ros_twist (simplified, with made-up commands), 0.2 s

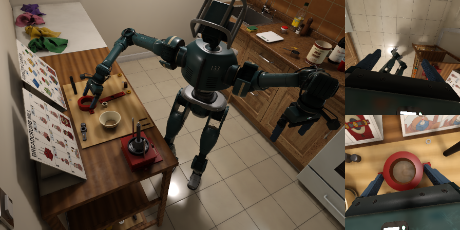R 387 -564 50, 46 -25 -85, -47 -88 0, 110. L 438 432 433, 0 1 -100, 72 -69 0, 110. Base. Camera 1095 266 989, -66 -27 -71, -47 88 10

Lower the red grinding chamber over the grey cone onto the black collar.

right_twist: {linear: {x: 0.000, y: 0.002, z: -0.027}, angular: {x: 0.00, y: 0.00, z: 0.00}}
right_gripper: {position: 0.110}
left_twist: {linear: {x: 0.000, y: 0.000, z: 0.000}, angular: {x: 0.00, y: 0.00, z: 0.00}}
left_gripper: {position: 0.110}
cmd_vel: {linear: {x: 0.000, y: 0.000}, angular: {z: 0.00}}
